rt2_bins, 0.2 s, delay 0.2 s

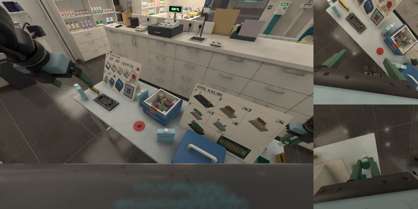R 328 -685 88, 2 -3 -100, -57 -82 1, 23. L 405 299 397, 42 0 -91, -1 -100 0, 110. Base. Head 0 47. Camera 93 0 620, 68 0 -73, 0 -100 0

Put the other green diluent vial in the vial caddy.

0 130 130 165 127 128 146 216 128 128 128 128 128 128 0 128 128 128 128 128
